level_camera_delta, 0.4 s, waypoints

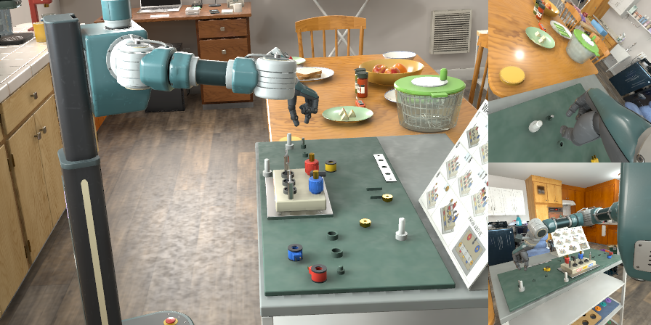R 141 638 1959, 0 100 0, 84 0 54, 10, tips 15 29 125, 16 65 126, 7 43 74, -10 40 66, -21 39 59. Base. Camera 1548, -2 36 93, 100 5 0

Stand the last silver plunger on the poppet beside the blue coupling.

R504537524501500499500t500500500i499500500m500500500r500500500l500500500
